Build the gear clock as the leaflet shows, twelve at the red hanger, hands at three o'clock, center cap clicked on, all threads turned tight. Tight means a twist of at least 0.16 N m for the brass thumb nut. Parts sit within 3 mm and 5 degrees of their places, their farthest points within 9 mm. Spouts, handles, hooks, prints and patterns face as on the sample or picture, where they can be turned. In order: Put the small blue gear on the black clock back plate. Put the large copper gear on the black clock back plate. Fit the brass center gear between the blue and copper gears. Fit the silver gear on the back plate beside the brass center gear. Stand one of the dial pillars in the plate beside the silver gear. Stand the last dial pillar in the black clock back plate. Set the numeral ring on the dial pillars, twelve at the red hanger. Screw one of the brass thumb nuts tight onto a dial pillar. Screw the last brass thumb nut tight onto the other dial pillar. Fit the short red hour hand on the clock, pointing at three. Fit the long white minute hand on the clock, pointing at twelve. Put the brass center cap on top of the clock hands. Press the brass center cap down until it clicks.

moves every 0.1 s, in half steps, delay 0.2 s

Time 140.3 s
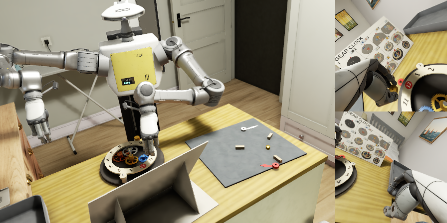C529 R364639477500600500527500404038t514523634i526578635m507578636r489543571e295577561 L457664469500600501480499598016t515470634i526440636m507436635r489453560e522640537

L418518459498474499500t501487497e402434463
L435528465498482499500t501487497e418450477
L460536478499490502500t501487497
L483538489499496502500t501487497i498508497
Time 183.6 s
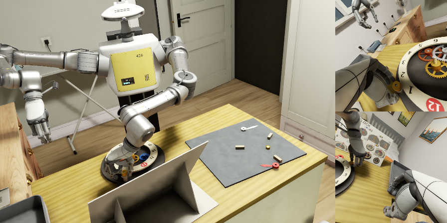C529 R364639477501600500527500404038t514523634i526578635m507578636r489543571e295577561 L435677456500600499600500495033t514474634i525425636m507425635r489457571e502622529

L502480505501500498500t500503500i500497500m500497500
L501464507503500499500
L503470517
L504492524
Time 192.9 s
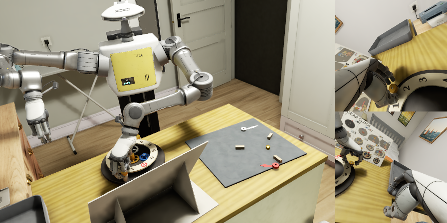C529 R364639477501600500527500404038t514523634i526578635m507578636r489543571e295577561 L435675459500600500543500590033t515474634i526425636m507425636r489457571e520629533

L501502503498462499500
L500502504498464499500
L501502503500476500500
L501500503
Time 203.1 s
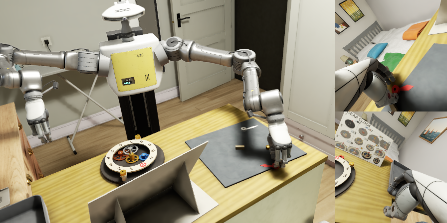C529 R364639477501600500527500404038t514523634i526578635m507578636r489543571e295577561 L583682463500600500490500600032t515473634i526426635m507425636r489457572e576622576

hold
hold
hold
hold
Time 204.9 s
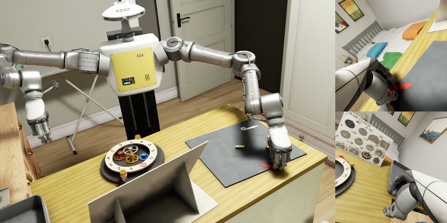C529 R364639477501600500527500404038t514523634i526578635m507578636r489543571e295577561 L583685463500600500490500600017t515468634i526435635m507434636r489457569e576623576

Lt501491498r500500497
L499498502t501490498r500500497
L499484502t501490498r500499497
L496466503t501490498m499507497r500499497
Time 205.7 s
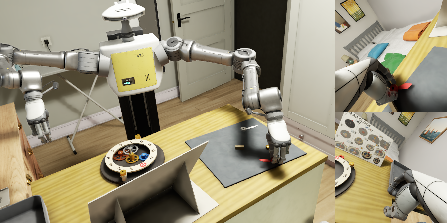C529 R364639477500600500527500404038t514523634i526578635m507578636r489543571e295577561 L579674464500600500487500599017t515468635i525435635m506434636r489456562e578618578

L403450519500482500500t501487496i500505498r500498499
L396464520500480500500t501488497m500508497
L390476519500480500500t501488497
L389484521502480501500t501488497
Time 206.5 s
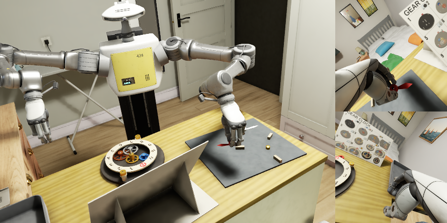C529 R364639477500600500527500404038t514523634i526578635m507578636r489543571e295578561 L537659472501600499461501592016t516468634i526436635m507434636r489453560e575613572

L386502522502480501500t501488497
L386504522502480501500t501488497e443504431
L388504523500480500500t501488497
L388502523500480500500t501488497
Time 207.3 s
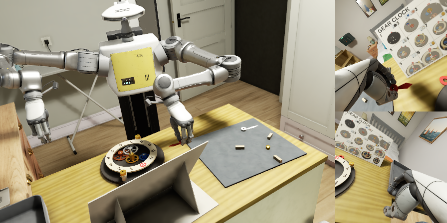C529 R364639477500600500527500404038t514523634i526578635m507578636r489543571e295577561 L489659480500600500435500576016t516468634i526436635m507434636r489453560e550613546

L392500524500480500500t501488497e399418447
L392502524500480500500t501488497e385414454
L391502522500480500500t501488497e377416464
L389500521501480503500t501488497e368414474
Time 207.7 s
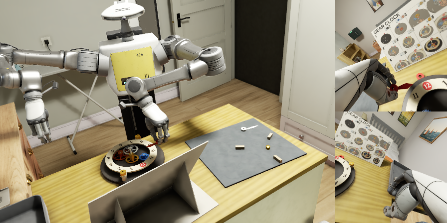C529 R364639477501600500527500404038t514523634i526578635m507578636r489543571e295577561 L466660485501600500424501566017t515468635i526436635m507434636r489453560e528597534

L397508523501484503500t501488497e381442483
L410518520500488500500t501488497e397484487
L435530514500494500500t501488497e428514489
L464538509t501488497i499503499
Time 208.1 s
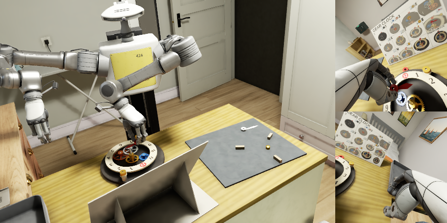C529 R364639477501600500527500404038t514523634i526578635m507578636r489543571e295577561 L443661489501600500417501556017t515468635i526436635m507434636r489453560e503586530

L486532506t501488497
L498518504499500502500t501488497
L501504503t501488497m499509496
Lt501488497
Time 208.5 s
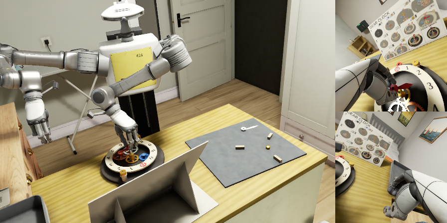C529 R364639477501600500527500404038t514523634i526578635m507578636r489543571e295577561 L438667490500600500416500555017t515468635i526436635m507434636r489453560e497591528

Lt501488497
Lt501488497
Lt501488497
L504500502t501488497
Lt501488497
Lt501488497
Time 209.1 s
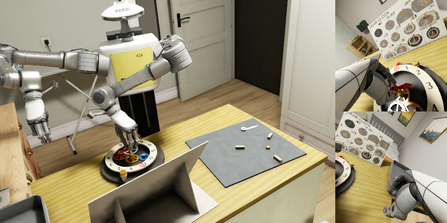C529 R364639477501600500527500404038t514523634i526578635m507578636r489543571e295577561 L438667490500600500416500555017t515468635i526436635m507434635r489453560e498591528

Lt501488497
Lt501488497
Lt501488497
L504502504500502500500t501488497
L505502503500504500500t501488497
L505506503500504500500t501488497
L503510504t501488497
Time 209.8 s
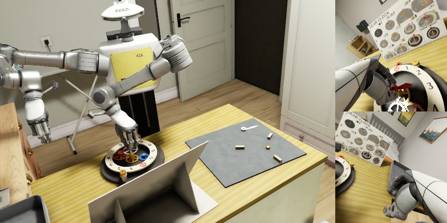C529 R364639477501600500527500404038t514523634i526578635m507578636r489543571e295577561 L439667490500600500417500556017t515468635i526436635m507434635r489453560e498591528

L501512503t501488497
L501514503t501488497
L501514503t501488497
L504514502t501488497
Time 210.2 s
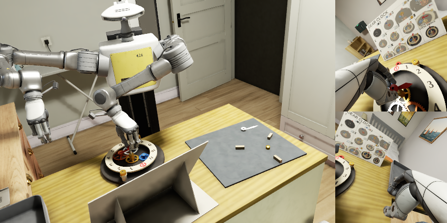C529 R364639477501600500527500404038t514523634i526578635m507578636r489543571e295577561 L439669490500600500418500557017t515468635i526436635m507435635r489453560e498592528

L504512502t501488497
L503512504t501487496
L503514504t501487496
L501514503t501487496
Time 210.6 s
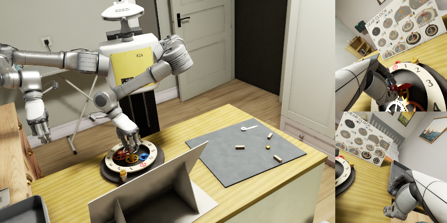C529 R364639477501600500527500404038t514523634i526578635m507578636r489543571e295577561 L439672490500600500418500557017t515468635i526436635m507435635r489453560e498594528

L501512503t501487497
L503512504t501487497
L503512504t501488497
L501512503t501487497
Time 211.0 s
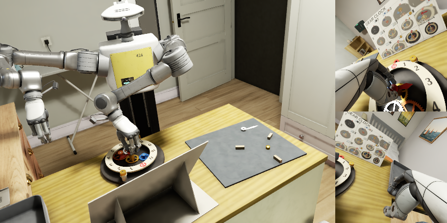C529 R364639477501600500527500404038t514523634i526578635m507578636r489543571e295577561 L439674490500600500418500557017t515468634i526436635m507435635r489453560e498595528

Lt501487497
L503506504t501487497
Lt501487496
Lt501487496
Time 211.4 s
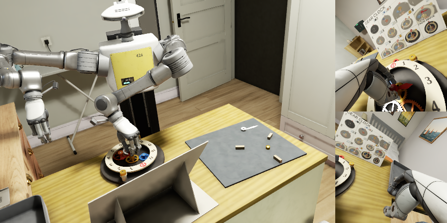C529 R364639477501600500527500404038t514523634i526578635m507578636r489543571e295577561 L439675490500600500418500557016t515468634i526436635m507435635r489453560e498596528

Lt501491498i500502500m499507498
L504502502t500497500i500501500m500502499
L504500500t500501500i500499500m500499500
L504500500
Li500498500m500499500
Lt500499500m500499500
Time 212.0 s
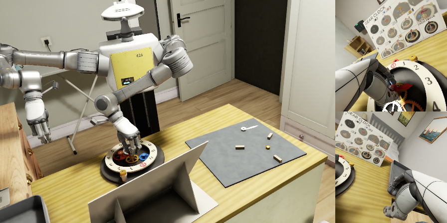C529 R364639477501600500527500404038t514523634i526578635m507578636r489543571e295577561 L439675490500600500418500557020t515471635i526435635m507434635r489453560e498596528

Lt500502500i500497500m500497500
Lt499505500i500492500m500492500r500501503
L503498504t499506499i500491500m500492500r500501506
L500478504t499504499m500494500
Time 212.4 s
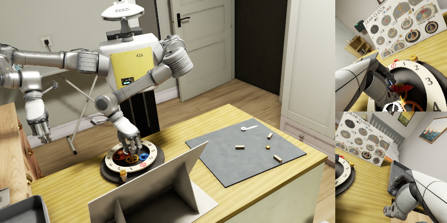C529 R364639477501600500527500404038t514523634i526578635m507578636r489543571e295577561 L439675490500600500418500557025t515473635i526432635m507431635r489453561e498596528

L502456505t500500499r500501506e502462505
L513444509499504502500t500498500m500499500r500502505
L530446512499510502500
L551460519500520500500r500501502
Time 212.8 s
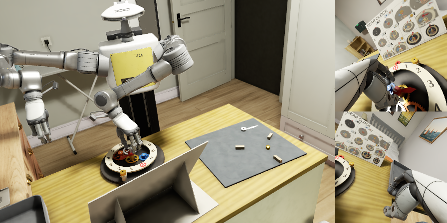C529 R364639477501600500527500404038t514523634i526578635m507578636r489543571e295577561 L440668490500600500418500558035t514476634i526425635m507425635r489455569e500590529

L564478523500530500500
L564490523500536500500r500500501
L557498520500538500500
L551500519501538498500
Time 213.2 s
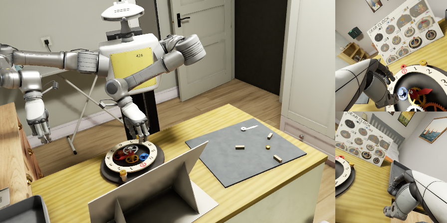C529 R364639477501600500527500404038t514523634i526578635m507578636r489543571e295577561 L452661494499600499431500573034t514475634i526425635m507425635r489456571e517585533

L549502518501538498500e572486531
L549502518500538500500e578490537
L549502518499538502500e580494542
L551502519500538500500
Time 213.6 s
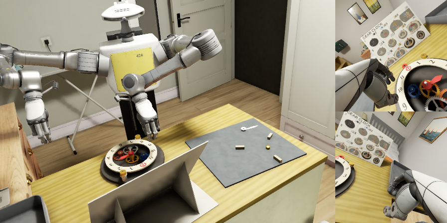C529 R364639477501600500527500404038t514523634i526578635m507578636r489543571e295577561 L462661497500600499455501589034t514475634i526425635m507425635r489456571e533583539

L549500518502538501500
L549502518502538501500
L549502518500538500500
L549502518499536502500
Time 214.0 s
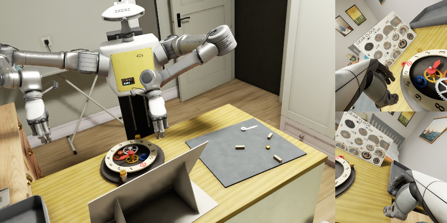C529 R364639477501600500527500404038t514523634i526578635m507578636r489543571e295577561 L472661501500600500482500598034t514474634i526425635m507425635r489456571e550584549

L551502519499538502500e565490568
L551502519500538500500e560490568
L549500518500538500500e555488570
L549502518502538501500
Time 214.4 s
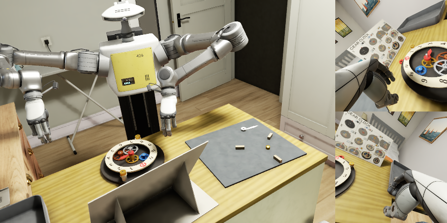C529 R364639477501600500527500404038t514523634i526578635m507578636r489543571e295577561 L483661504500600499510501600034t514474634i526425635m507424635r489456571e564584563

L550502516500538500500
L550502516499538502500
L551502519499538502500
L551500519502538501500
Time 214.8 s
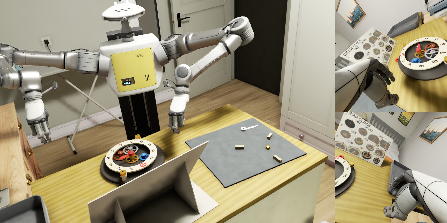C529 R364639477501600500527500404038t514523634i526578635m507578636r489543571e295577561 L493661507500600499537500593034t514474634i526425635m507425635r489456571e574583577

L549502518503538499500
L547502517500538500500
L547502517500538500500e487436527
L549502518501538498500e480432517
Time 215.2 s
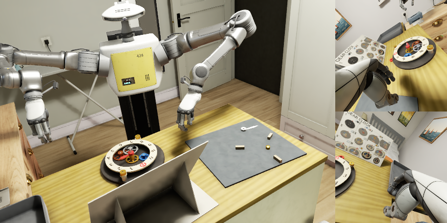C529 R364639477501600500527500404038t514523634i526578635m507578636r489543571e295577561 L503661511500600500562500579034t514474634i526425635m507424635r489456571e577576588

L550502516499536497500e490462515
L549502518501538498500e508500520
L546502520501540498500
L545502522503540499500
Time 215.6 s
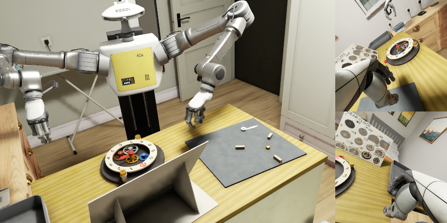C529 R364639477501600500527500404038t514523634i526578635m507578636r489543571e295577561 L514661514500600499580501559034t514474634i526425635m507424635r489456571e576569593

L547502521503540499500
L548502520503540499500
L547502519503540499500
L547504519503540499500
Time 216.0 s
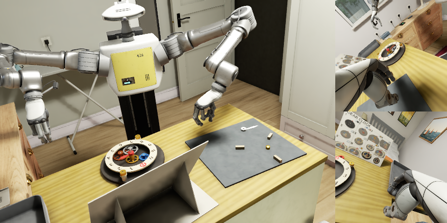C529 R364639477501600500527500404038t514523634i526578635m507578636r489543571e295577561 L524661517500600499594501534034t514474634i526425635m507424635r489456571e580577597

L548504520503540499500e502514492
L548504520501540498500e500510491
L548506520501540498500e499510488
L548508520503540499500e499512484
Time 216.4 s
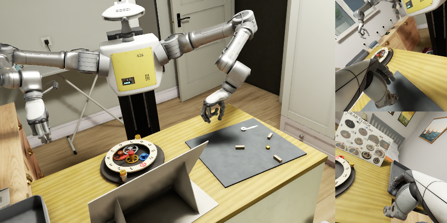C529 R364639477501600500527500404038t514523634i526578635m507578636r489543571e295577561 L534662521500600499600501506034t514474634i526425635m507424635r489456571e582581597

L548508520503540499500e498512481
L548510520503540499500e496510480
L549512518502540496500
L549512518502540496500
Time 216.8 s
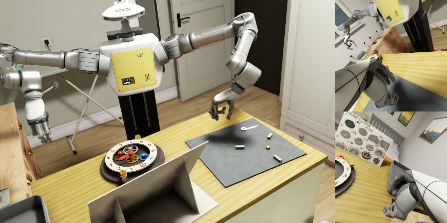C529 R364639477501600500527500404038t514523634i526578635m507578636r489543571e295577561 L544663524499600499598501478034t514474634i526425635m507424635r489456571e582583595

L547514519501540498500
L547518519501540498500
L547522519504540497500
L547524517502540496500
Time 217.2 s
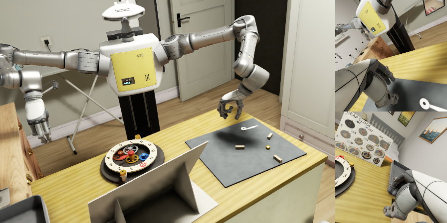C529 R364639477501600500527500404038t514523634i526578635m507578636r489543571e295577561 L554666527499600499588500452034t514474634i526425635m507424635r489456571e582586593

L547532517502538496500e495512479
L545548518501534498500e496518480
L541560516501530498500e497526479
L528560512502518496500
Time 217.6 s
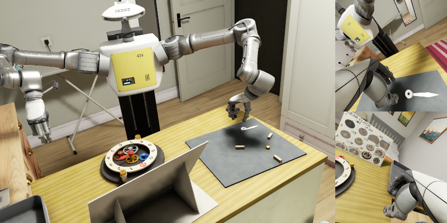C529 R364639477501600500527500404038t514523634i526578635m507578636r489543571e295577561 L564672531499600499572500430034t514474634i526425635m507424635r489456571e581590589

L511548505502508496500
L503528504
hold
hold
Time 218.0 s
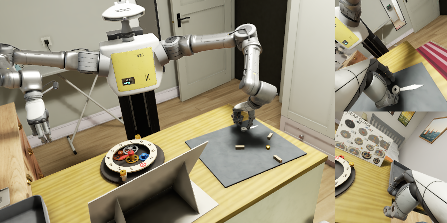C529 R364639477500600500527500404038t514523634i526578635m507578636r489543571e295577561 L568682532500600500565500424034t514474634i526425635m507424635r489456571e581595587

hold
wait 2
L497502501
hold
hold
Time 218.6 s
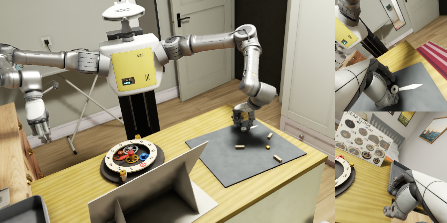C529 R364639477501600500527500404038t514523634i526578635m507578636r489543571e295577561 L568682532500600500565500424034t514474634i526425635m507424635r489456571e581595587

hold
L499508502t500497500i500503500m500503500
L498514504t500496500i499502500m500502500
L498516504t500499500i500501500m500501500
L499516502t500499500i500501500m500501500
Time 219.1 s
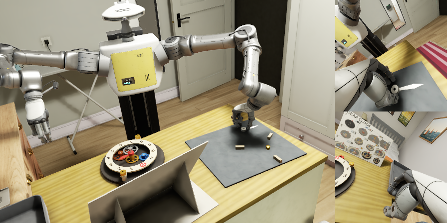C529 R364639477501600500527500404038t514523634i526578635m507578636r489543571e295577561 L568683532500600500565500424030t515472634i526427635m507426635r489456571e581596586

Lt500496499i500503499m500503499r500500499
Lt500499500i500501500m500501500r500501500
Lt500498500i500501500m500501500
Lt500502501i500499501m500499501r500500501
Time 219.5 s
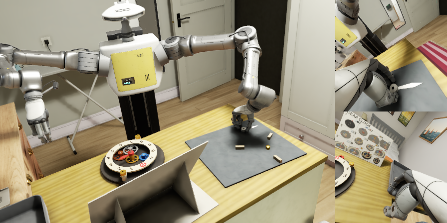C529 R364639477501600500527500404038t514523634i526578635m507578636r489543571e295577561 L567685532500600500565500424025t515470634i526429635m507428635r489456571e581597586

Lt500501500i500501500m500501500
Lt500497500i500504500m500505500
L501504503t501496500i500505500
Lm500505500
Lt501496500i500505500m500505500
Lt500500499i500505500m500505500
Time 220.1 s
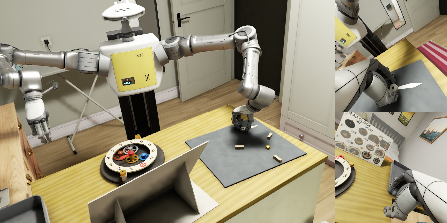C529 R364639477501600500527500404038t514523634i526578635m507578636r489543571e295577561 L567685532500600500565500424021t515469634i526432635m507432635r489456572e581596586

Lt500499500i500501500m500501500
Lt501493499i499502499m500501499r500500499
Lt501488497i499503498m500502498r500500497
Lt501486496i499504498m500504497
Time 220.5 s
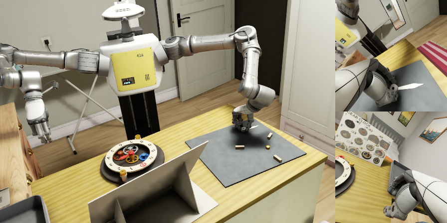C529 R364639477501600500527500404038t514523634i526578635m507578636r489543571e295577561 L567685532500600500565500424019t515470634i526434636m507435636r489456572e581597586

Lt501487497m500505498r500500497
L498500504t501488497i499506498r500500497
L498494504t501489497r500500497
L499476502t501489497m499506498r500500497
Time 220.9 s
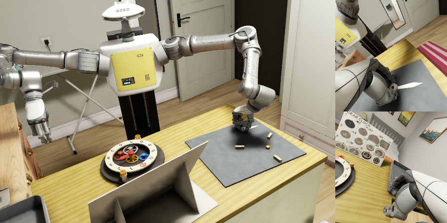C529 R364639477501600500527500404038t514523634i526578635m507578636r489543571e295577561 L567685532500600500565500424017t516467634i526434635m507434635r489456568e581596586

L494456499498502499500t501489498r500499497
L472436493498508499500t501489498r500499497e493462496
L450424488500514500500t501489497r500499497e487456487
L428430480500522500500t501489497r500499497e480462472
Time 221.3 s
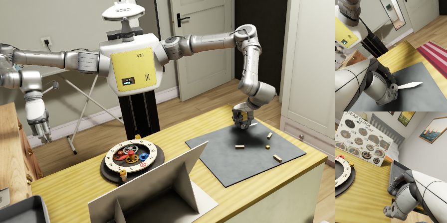C529 R364639477500600500527500404038t514523634i526578635m507578636r489543571e295577561 L566678532501600499564499423017t516467634i526434635m506435635r489456564e581592588

L412442474502528501500t501489496e475476456
L402460469502532501500t500489497r500499498e467482441
L397472469500532500500t500489497r500499499e461486434
L395480468500532500500t500489497e456488431
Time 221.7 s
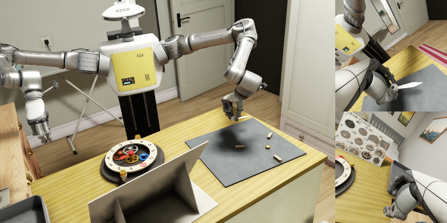C529 R364639477501600500527500404038t514523634i526578635m507578636r489543571e295577561 L550664527501600500550499414016t516467634i526434635m506435635r489455561e576586580

L394484470500530500500t500489497e450492426
L394490467499530502500t500489497e444494425
L394494467499532502500t500489497e437498424
L394498467502532501500t500489497e427500421
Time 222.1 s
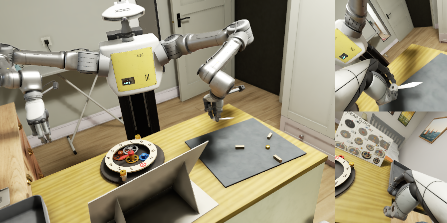C529 R364639477500600500527500404038t514523634i526578635m507578636r489543571e295577561 L528660519501600499529499404016t516467634i526434635m506435635r489454560e566584565

L393500469500530500500t500489497e422502423
L393500469499530502500t500489497e418504428
L395500468499532502500t500489497e413508432
L397502469499532502500t500489497e409510437
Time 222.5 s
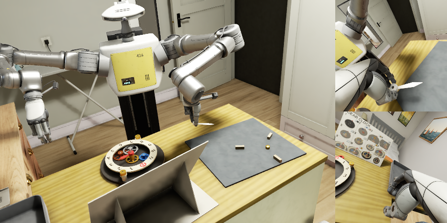C529 R364639477500600500527500404038t514523634i526578635m507578636r489543571e295577561 L505659512501600500506500400016t516467634i526434635m506435635r489454560e550585549

L394502470499530502500t500489497e402506442
L394502470497530501500t499489497e395508446
L395502468498532499500t499489497e391508455
L395502468499532502500t499489497e379498460
